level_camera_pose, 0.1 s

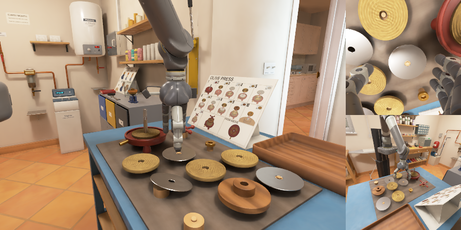R 7 221 621, 0 100 1, -6 -1 100, 125, tips 0 -75 176, 30 73 178, 0 73 178, -30 73 178. Base. Camera 324, 0 24 97, 100 1 0
R502555405500600501494499600125t500500500i500500500m500500500r500500500 B500500500

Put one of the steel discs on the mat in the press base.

R504558408500600502506498600126
